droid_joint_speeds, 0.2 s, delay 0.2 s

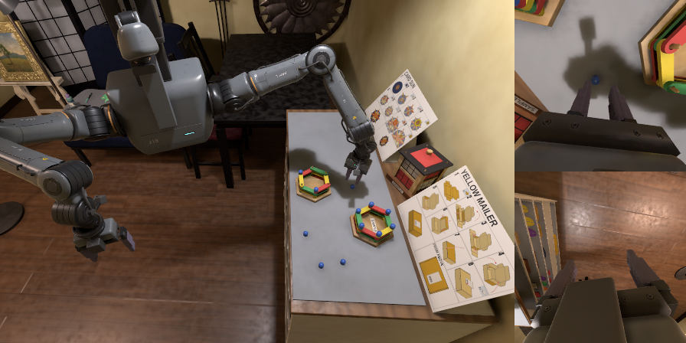R joints 132 38 -122 110 -75 28 157, 463 -223 278, 0 0 -100, 0 -100 0, 94. L joints -23 117 -33 88 -32 27 -129, 295 694 67, 0 -1 -100, -76 -65 1, 34. Torso joints 525. Base. Camera 937 105 1011, -65 16 -75, 29 96 -4

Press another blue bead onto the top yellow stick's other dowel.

[0.00, 0.00, 0.00, 0.00, 0.00, 0.00, 0.00, 0.00, -0.02, 0.00, 0.02, -0.02, 0.00, 0.01, 0.00, 0.64, 0.000, 0.000, 0.000, 0.00]
